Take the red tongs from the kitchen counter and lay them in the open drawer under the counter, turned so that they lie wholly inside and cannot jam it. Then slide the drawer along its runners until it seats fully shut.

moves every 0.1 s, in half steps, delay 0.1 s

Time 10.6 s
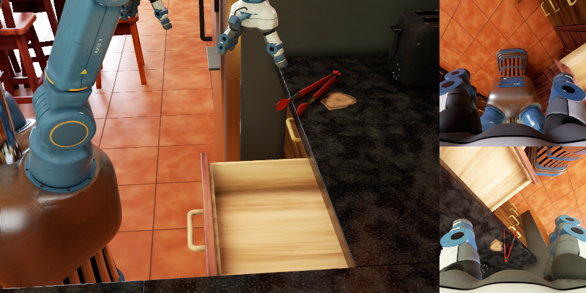C534 R518607503500600500420500560115t500428616i515570617m485570617e453551461 L451613577500600500580500440115t500572616i515429617m485429617e378553552

hold
R506504506t500505500i500494500m500494500
R515510519502502498500t500511500i500488500m500488500
R531520537506502496500t500511500i500489500m500489500
R544530554508502496500t500510499i500490499m500490499
R552534564510504494500t500510499i500490499m500490499
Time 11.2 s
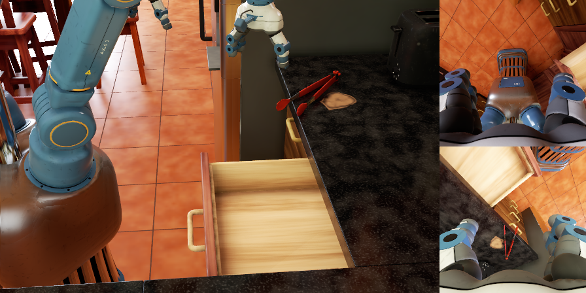C534 R524612511502600503421499561096t500439616i515558618m485558618e460554465 L451613577500600500580500440115t500572616i515429617m485429617e378553552

R557538568510506492500t500511500i500489500m500489500
R557538570510504492500t500511500i500488500m500488500
R557538570510504494500t500503500i500498500m500498500
R557540570510504494500t500510500i500492500m500492500
R559542570512504492500t500503500i500496500m500496500
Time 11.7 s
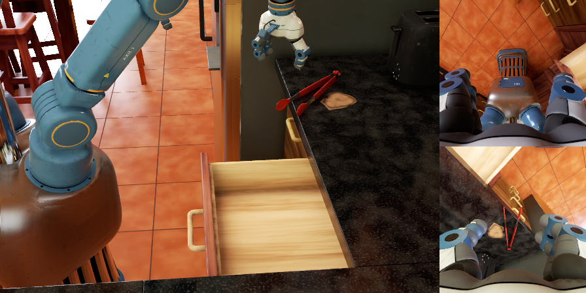C534 R540623531507599512424497564074t500451616i515548618m485548618e475564477 L451613577500600500580500440115t500572616i515429617m485429617e378553552

R557544568512504492500t500504500
R556546566510506492500t500509499i500493499m500493499
R554552564508504494500t500501500i500499500m500499500
R550558562506502496500
R546562556t500497500
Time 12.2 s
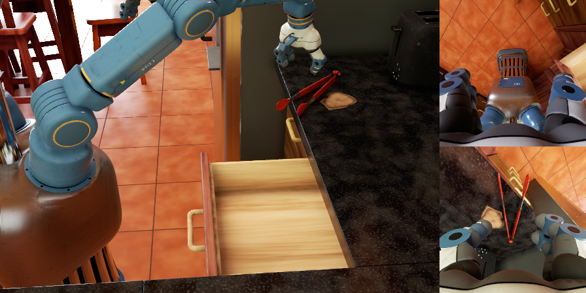C534 R556637549512597520426496567063t500457616i515542617m485542617e486582492 L451613577500600500580500440115t500572616i515429617m485429617e378553552

R540564550
R531556539
R521540525
R512520510 L498498498
R504506502
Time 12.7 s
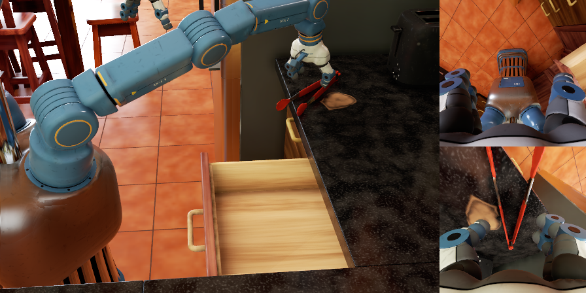C534 R563650558513597521426496567065t500455616i515543618m485543618e491602505 L451613577500600500580500440115t500572616i515429617m485429617e378553552

hold
hold
R500502500
R500512502
R502526502
R502540504
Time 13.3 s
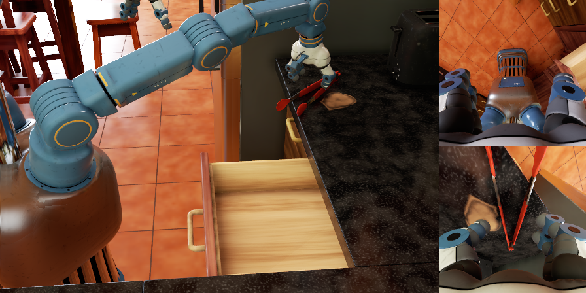C534 R563652559513597521426496567065t500455616i515543618m485543618e491603505 L451613577500600500580500440115t500572616i515429617m485429617e378553552

R502548504
R502540504
R502528502
R502514500
hold
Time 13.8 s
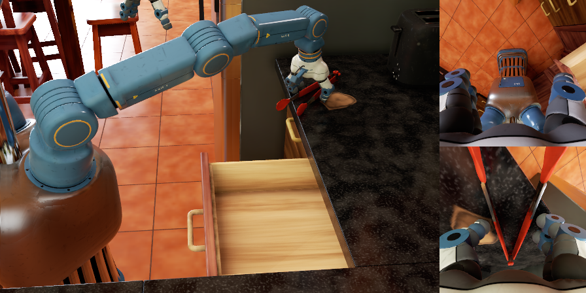C534 R564662560513597521426496567065t500455616i515543618m485543618e492607506 L451613577500600500580500440115t500572616i515429617m485429617e378553552

hold
Rt500503500i500497500m500497500
Rt500508500i500492500m500492500
Rt500512500i500488500m500488500
Rt500512500i500488500m500488500
Rt500512500i500488500m500487500
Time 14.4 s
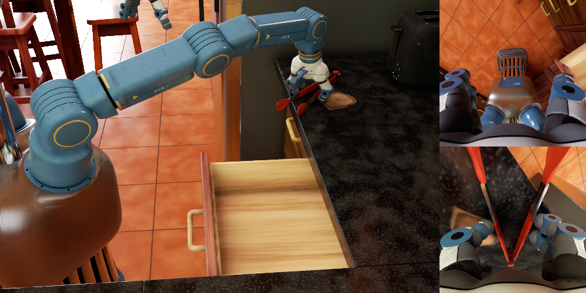C534 R564662560513597521426496567048t500464616i515536618m485534618e492607506 L451613577500600500580500440115t500572616i515429617m485429617e378553552

Rt500510500i500487500m500487500
Rt500504498i500496498m500497498
Rt500511495i501491496m500492496
Rt500517490i501487493m500487492
Rt500518490i501486494m500486493
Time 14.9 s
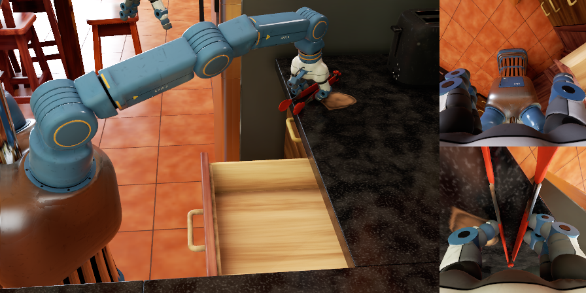C534 R564662560513597521426495567029t500475614i515527616m485526616e492607506 L451613577500600500580500440115t500572616i515429617m485429617e378553552

Rt500516491i500485494m500484493
Rt500507498i500491498m500491497
Rt500501502i500494499m500496500
Rt500501501i500495498m500497500
R500496500t500504499i500493497m500496499
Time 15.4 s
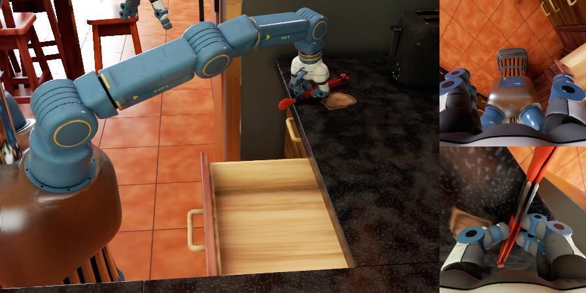C534 R564662560513597521426496567010t500484610i515518614m485515613e492607506 L451613577500600500580500440115t500572616i515429617m485429617e378553552

R498486498t500506497m500495498
R496470498t500508497i500492497m500494498
R494450496t500504499i500496499m500496499
R494442494t500503500
R496450494t500505498i499495498m499494497
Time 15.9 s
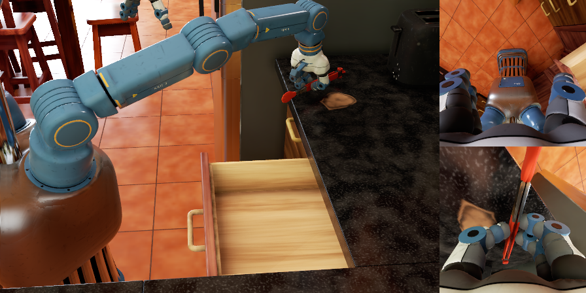C534 R563653559513597521426496567007t500485611i515516614m485514614e491603505 L451613577500600500580500440115t500572616i515429617m485429617e378553552

R498466496t500508496i499493497m499493496
R498482498t500510494i499492496m500491495
hold
Rt500511493i500489494m500489494
hold
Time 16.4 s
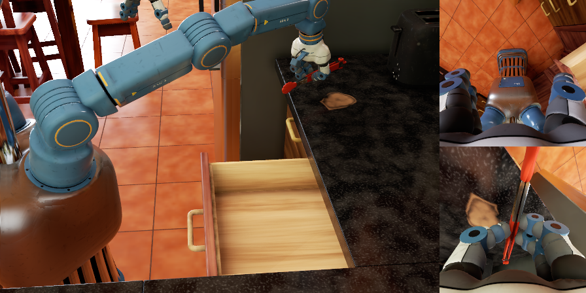C534 R563648558513597521426496567006t500486612i515515614m485514614e491602505 L451613577500600500580500440115t500572616i515429617m485429617e378553552

R498498498
R494498488500506500500
R489498474500514500500m499489493
R482496455500524500500
R476496443500532500500
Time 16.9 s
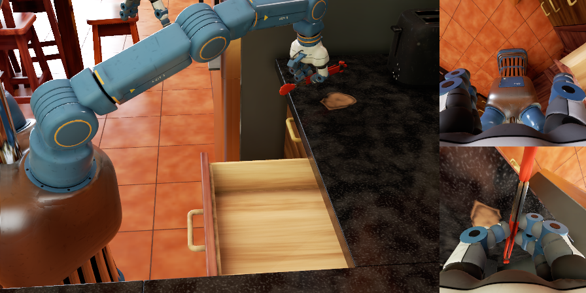C534 R561649553515597519433496574005t500486612i515515614m485513614e489591498 L451613577500600500580500440115t500572616i515429617m485429617e378553552

R472498435500536500500
R470498433500538500500
R470498433500538500500
R470498433500536500500
R470500433500536500500
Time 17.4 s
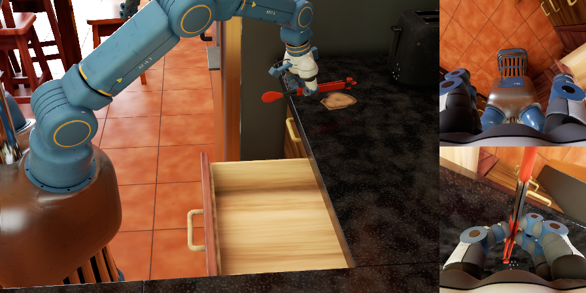C534 R553648535522597513464496593005t500486612i515515614m485513614e481573485 L451613577500600500580500440115t500572616i515429617m485429617e378553552

R470498435500538502500
R470498435500538502500
R472498433498538500500
R472498433498536500500
R470498435500536500500
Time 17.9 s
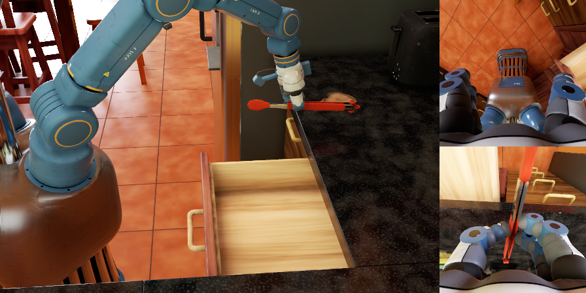C534 R545649516525597504499496600005t500486612i515515614m485513614e473563477 L451613577500600500580500440115t500572616i515429617m485429617e378553552

R472498435500538500500
R472498433500538502500
R472498433500538502500
R472498433500538500500
R472498435500536500500
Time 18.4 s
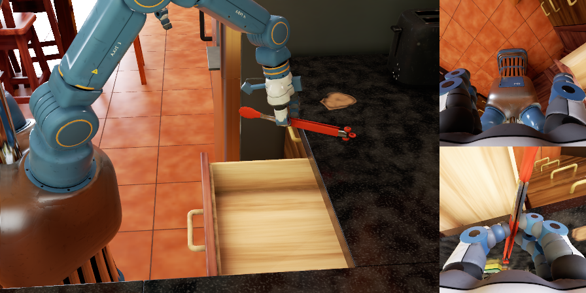C534 R538648498524597496535495593005t500486612i515515614m485513614e465557470 L451613577500600500580500440115t500572616i515429617m485429617e378553552

R470500435500536500500
R470500433500538500500
R472502433498538502500i499489494m500488493
R472508435498538502500
R474516437500538500500
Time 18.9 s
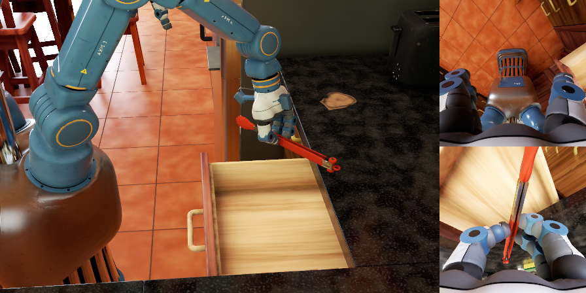C534 R530650479521597487566496575005t500486612i515514614m485513614e459553463 L451613577500600500580500440115t500572616i515429617m485429617e378553552

R476530441500538500500
R478546447500536500500
R482564459500536500500
R487578471500538500500
R495584484500538500500
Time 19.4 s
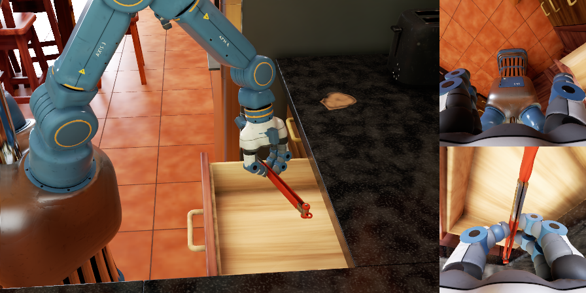C534 R524665466515597481589496546005t500486612i515514615m485513615e464556465 L451613577500600500580500440115t500572616i515429617m485429617e378553552

R498586494500536500500
R498588498500538500500
R500588500500536500500
R500586500500528500500
R500582502500518500500
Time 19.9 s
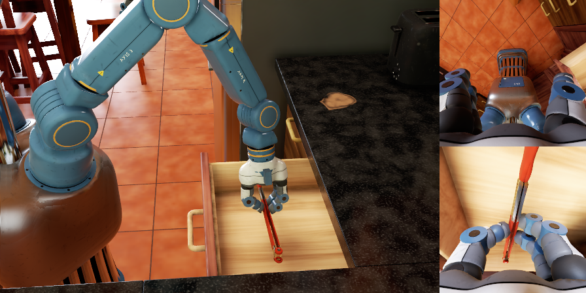C534 R524690466507597477599496514005t500486612i515514615m485513615e481570477 L451613577500600500580500440115t500572616i515429617m485429617e378553552

R498564500500508500500
R498546500
R500530500
R500520500
R498510500
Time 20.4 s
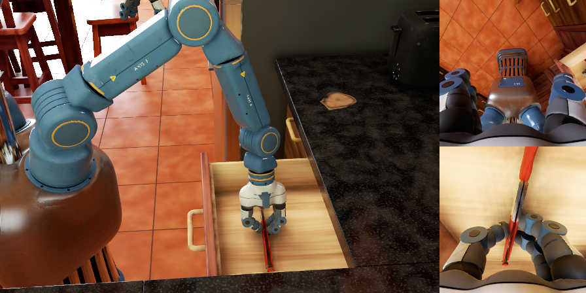C534 R524701466506597476599496510005t500486612i515514615m485512614e487579481 L451613577500600500580500440115t500572616i515429617m485429617e378553552

R500510500500500500500
hold
R500508500
Rt500509495i499491495m500491494
R500504500t500503498i500497498m500497498
R500500500t500499500i500501500m500501500
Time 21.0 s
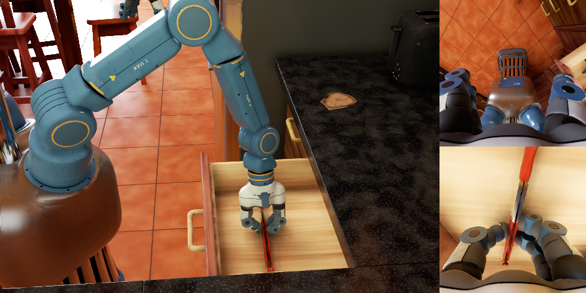C534 R524701466507597476599496510006t500485612i515514615m485513614e487579482 L451613577500600500580500440115t500572616i515429617m485429617e378553552

R500498500t500499500i500501500m500501500
R500496500
hold
Rt500497500i500503500m500503500
Rt500488501i500512501m500513501
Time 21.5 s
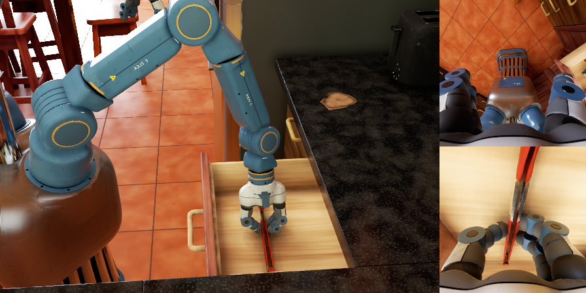C534 R524701466506597476599496510012t500482613i515517615m485516615e487579481 L451613577500600500580500440115t500572616i515429617m485429617e378553552

Rt500478502i500519501m500519501
Rt500474501i501524500m501524500
Rt500476499i501522499m501521500
Rt500482498i501517498m500510501
R500496500t500495500i500506500m500505501e498496492
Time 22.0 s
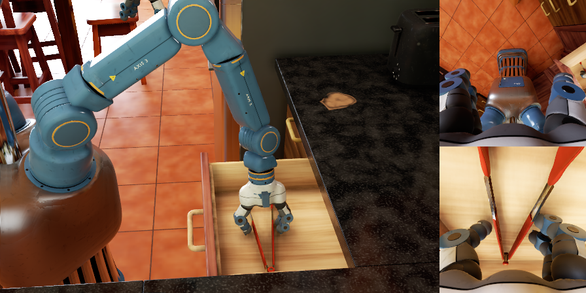C534 R524701466506597476599496510067t500453614i515544616m485540616e487579481 L451613577500600500580500440115t500572616i515429617m485429617e378553552

R500480500498498504500t500501501i500500501m500503501
R498458498494494508500t500504502
R500432500490490512500i500497501
R500410500487488518500t500502501
R498398500485488519500m500501500
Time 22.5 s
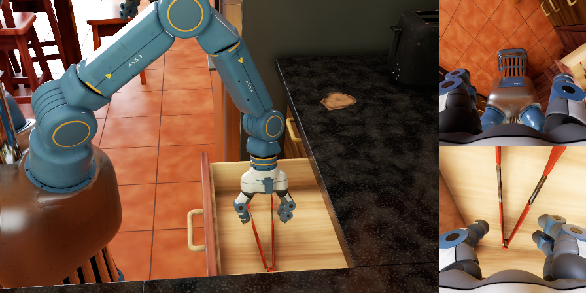C534 R524686466499595470598506517067t500454616i515544617m485543617e481571477 L451613577500600500580500440115t500572616i515429617m485429617e378553552

R488396500485486521500
R466406499485486521500
R442422498483486521500
R416448495483486521500
R400474494483486521500t500503500i500497500m500497500
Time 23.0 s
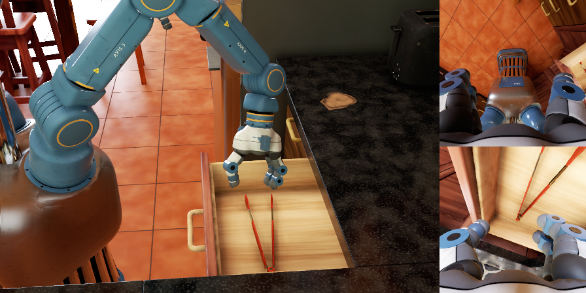C534 R512664466486589455592528528066t500455616i515544617m485543617e469559473 L451613577500600500580500440115t500572616i515429617m485429617e378553552

R394492496483486521500t500508500i500492500m500492500
R392500496483486521500t500512500i500488500m500488500
R392502496483486521500t500512500i500488500m500488500
R394504496483486521500t500504500i500498500m500498500
R398518496485486521500t500510497i500493498m500492498
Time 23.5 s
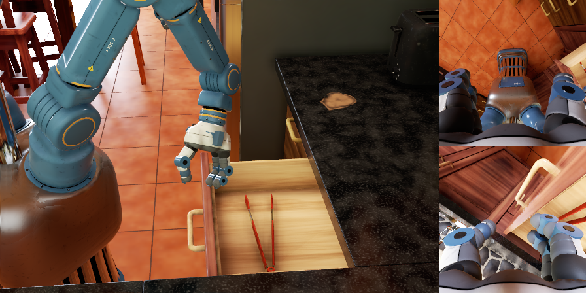C534 R482663464478576440580550534044t500466616i515533617m485533617e463555473 L451613577500600500580500440115t500572616i515429617m485429617e378553552

R408536497487484522500t500504500i500496500m500496500
R434548498491478520500t500506498i500496499m500495499
R462556499495472516500t500512495i500490497m500490497
R482562499497468516500t500500501i500498501m500499501
R492562500499468516500t500504499i500496499m500496499
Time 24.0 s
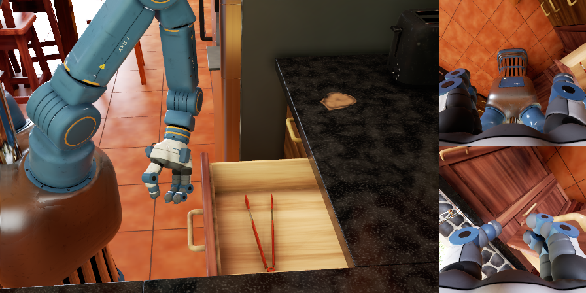C534 R467677464481567428560566546027t500476613i515526616m485525616e472564489 L451613577500600500580500440115t500572616i515429617m485429617e378553552

R498562500499470514500t500494503i500502502m500503502e540558558
R502556500499470514500i500502501e534558553
R502544500500478510500
R500528502502486506500
R500512500502492504500t500499500m500501500
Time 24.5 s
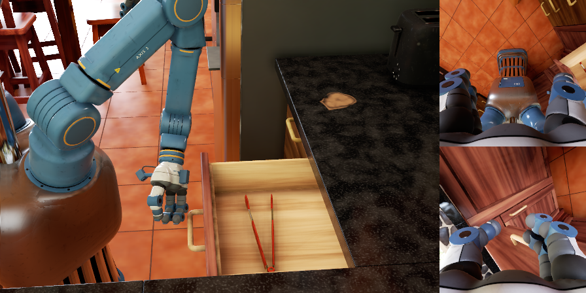C534 R467690464491565425540572557034t500471616i515528617m485527617e479578503 L451613577500600500580500440115t500572616i515429617m485429617e378553552

R500504500
hold
hold
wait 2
R510498498500498498500
R524498499500494496500
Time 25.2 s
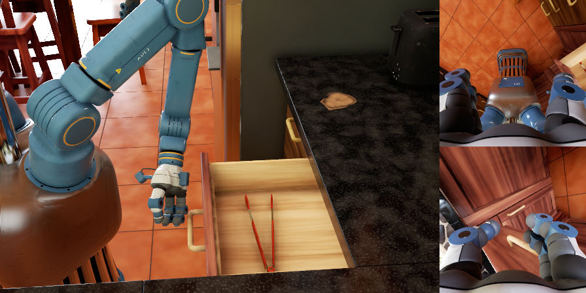C534 R467691464492565425539572558035t500470616i515528617m485528617e479578503 L451613577500600500580500440115t500572616i515429617m485429617e378553552

R538500499500492496500
R552502500502488494500
R564502500502486492500
R574502501502484492500m497502500
R582502499504482492500m496502500
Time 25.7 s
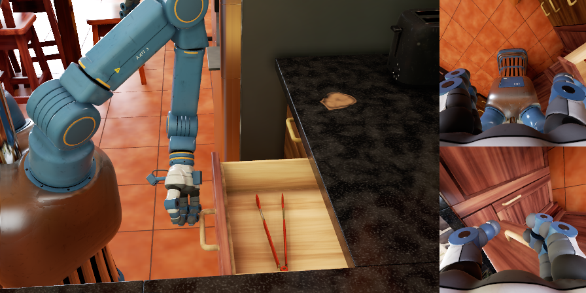C534 R480691464503566425536569563034t500470616i515528617m487527617e479578502 L451613577500600500580500440115t500572616i515429617m485429617e378553552

R588502499504480490500
R590502501502480490500m495503501
R588502501502480490500m495503501
R584502499502476488500
R582502499503472486500m496503501
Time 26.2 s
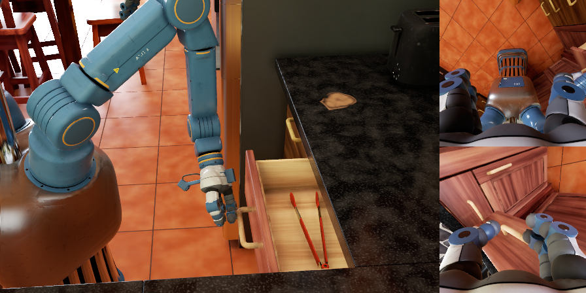C534 R504692464523567430528565571035t500470616i515528617m486527617e481579500 L451613577500600500580500440115t500572616i515429617m485429617e378553552

R580502501501470484500m496503501
R580500499501470482500
R578502499501470482500
R578502499501468480500m496503500
R576502499501468482500
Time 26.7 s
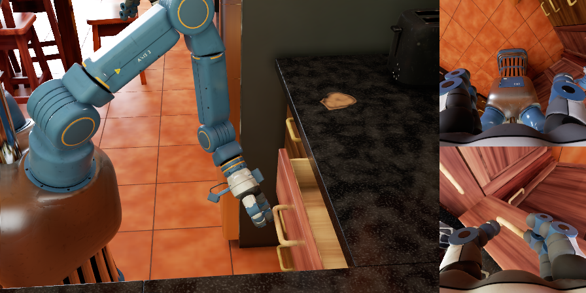C534 R526692463551562441516561578035t500470616i515528617m485528618e484584500 L451613577500600500580500440115t500572616i515429617m485429617e378553552

R574502501501470484500m495503500
R566500500501476486500
R554500500500482490500
R544500500500490494500m496502501
R536500499
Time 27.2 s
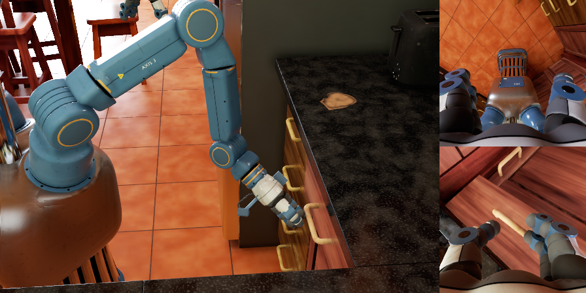C534 R543693463570555454506559580035t500470616i515528617m484529617e489588496 L451613577500600500580500440115t500572616i515429617m485429617e378553552

R530500501
R524500501m500500501
R520500501m503499500
R518500499m502499500
R514502497m501500500
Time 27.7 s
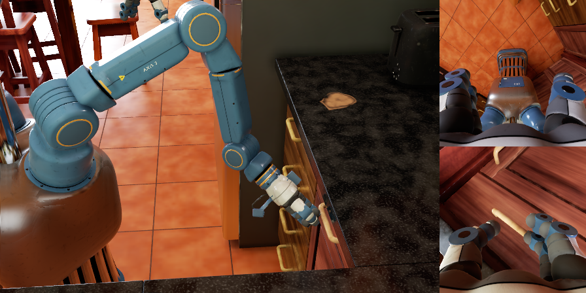C534 R550693464571554455506559581035t500470616i515528617m485527617e490590496 L451613577500600500580500440115t500572616i515429617m485429617e378553552

hold
Rm498503502
Rm497504502
R502500496m497505502
R486498495m496506502
R464492495t500497500i500503500m496509502
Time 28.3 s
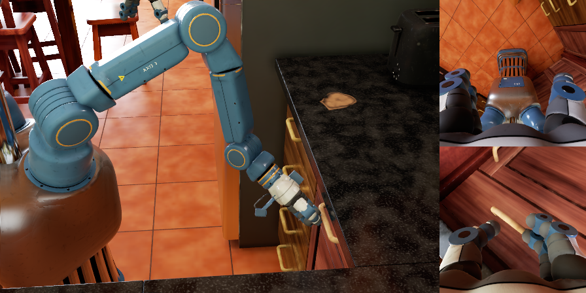C534 R550693463571554455506559581035t500470616i515528617m486528617e489589496 L451613577500600500580500440115t500572616i515429617m485429617e378553552

R434484496t500491500i500509500m498511501
R412476495t500486500i500514500m500513500
R406476494t500485500i500515500m501513500
R410478495
R430484495i500507500
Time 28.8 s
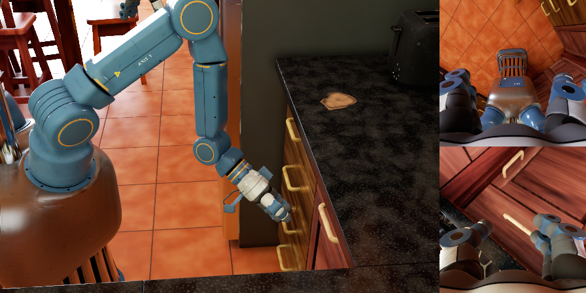C534 R528687462571554455506559581064t500456616i515542617m485542618e485581494 L451613577500600500580500440115t500572616i515429617m485429617e378553552

R456490496
R478494497
R494498500
hold
hold
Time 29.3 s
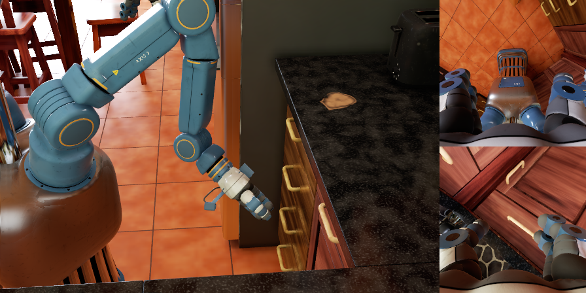C534 R522686462571554455506559580069t500453616i515545617m485545618e484579494 L451613577500600500580500440115t500572616i515429617m485429617e378553552

hold
hold
hold
hold
hold
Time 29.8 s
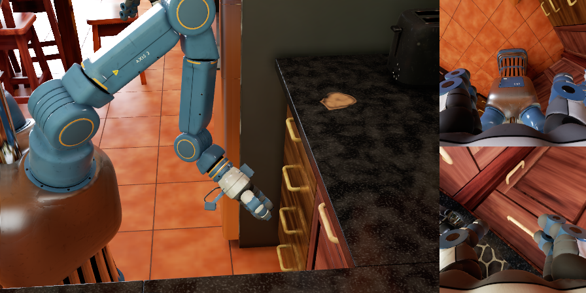C534 R522686462571554455506559580069t500453616i515545617m485545618e484579494 L451613577500600500580500440115t500572616i515429617m485429617e378553552

hold
hold
hold
hold
hold
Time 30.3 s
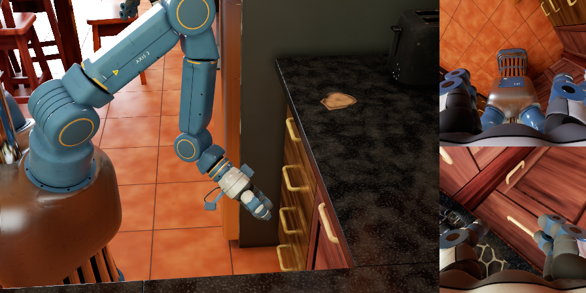C534 R522686462571554455506559580069t500453616i515545617m485545618e484579494 L451613577500600500580500440115t500572616i515429617m485429617e378553552

done
